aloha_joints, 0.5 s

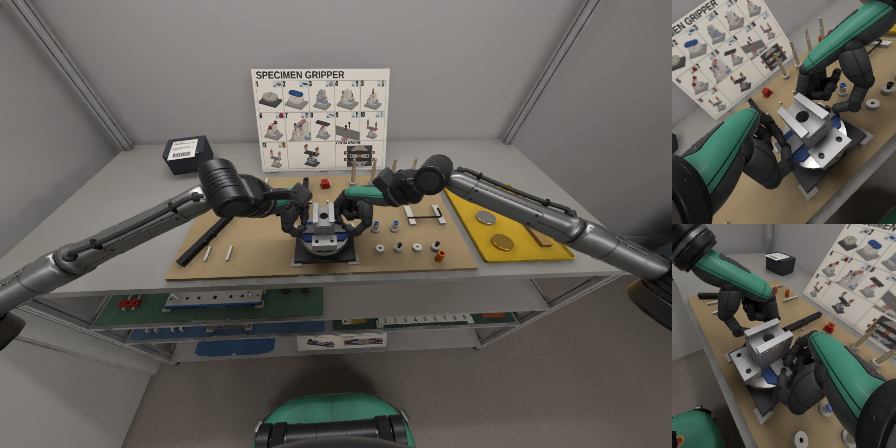R joints 65 51 -65 110 80 -51 25, 477 -40 70, -25 38 -89, 83 56 0, 5, tips 18 33 106, 18 61 108, 7 44 74, -10 40 66, -21 39 60. L joints 61 47 -61 120 47 -69 54, 481 52 72, -5 -20 -98, -96 29 -1, 0, tips 21 -37 106, 19 -55 108, 7 -45 64, -11 -43 56, -22 -42 51. Torso joints 228. Base. Head -3 40. Camera 146 -3 456, 67 -4 -74, -5 -100 1
[1.057, 0.812, -1.066, 2.098, 0.814, -1.207, 0.934, 0.00, 0.021, -0.037, 0.106, 0.019, -0.055, 0.108, 0.007, -0.045, 0.064, -0.011, -0.043, 0.056, -0.022, -0.042, 0.051, 1.129, 0.887, -1.141, 1.912, 1.403, -0.887, 0.444, 0.05, 0.018, 0.033, 0.106, 0.018, 0.061, 0.108, 0.007, 0.044, 0.074, -0.010, 0.040, 0.066, -0.021, 0.039, 0.060, 0.228, 0.000, 0.000, 0.000, -0.052, 0.696]

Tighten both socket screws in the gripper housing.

[1.077, 0.826, -1.064, 2.032, 1.006, -1.103, 0.633, 0.00, 0.020, -0.060, 0.089, 0.024, -0.033, 0.089, 0.007, -0.046, 0.063, -0.011, -0.043, 0.056, -0.022, -0.042, 0.051, 1.129, 0.889, -1.140, 1.912, 1.405, -0.886, 0.442, 0.06, 0.018, 0.033, 0.106, 0.018, 0.061, 0.108, 0.007, 0.044, 0.074, -0.010, 0.040, 0.066, -0.021, 0.039, 0.060, 0.228, 0.000, 0.000, 0.000, -0.052, 0.695]
